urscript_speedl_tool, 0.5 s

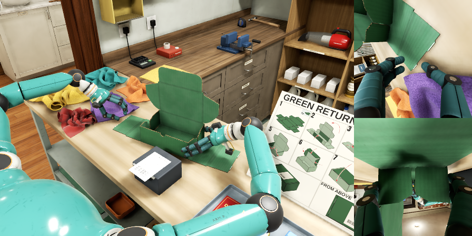R 57 657 843, -74 53 42, -49 1 -87, 126, tips 0 -76 144, 12 77 144, -12 78 144. L -258 658 1035, 67 74 0, -74 67 0, 35, tips 0 26 146, 12 -25 147, -12 -25 147. Base. Camera 1555, -1 55 83, 100 2 0

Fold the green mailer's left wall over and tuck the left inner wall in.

speedl(in_tool([0.000, 0.000, 0.000, 0.00, 0.00, 0.00]), a=5) # right
rq_move(0) # right
set_thumb([0.000, -0.019, -0.008]) # right
set_index([0.000, 0.016, -0.005]) # right
set_middle([0.000, 0.015, -0.006]) # right
speedl(in_tool([0.001, 0.020, 0.022, 0.01, 0.00, 0.01]), a=5) # left
rq_move(182) # left
set_thumb([0.000, 0.003, 0.000]) # left
set_index([0.000, 0.000, 0.000]) # left
set_middle([0.000, 0.000, 0.000]) # left
set_base([0.000, 0.000, 0.000])
